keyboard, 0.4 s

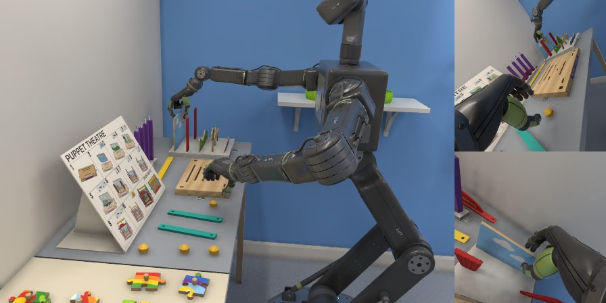R -208 460 1830, 0 100 -1, -99 0 11, 32, tips 15 23 124, 23 70 125, 6 70 125, -10 40 66, -22 39 59. L -9 517 1192, -26 87 42, 46 49 -74, 45, tips 15 -17 124, 21 -76 125, 4 -77 125, -12 -78 122, -27 -79 109. Base. Camera 1413, 1 32 95, 100 -2 0

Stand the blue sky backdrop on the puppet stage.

R> f4 L> d1
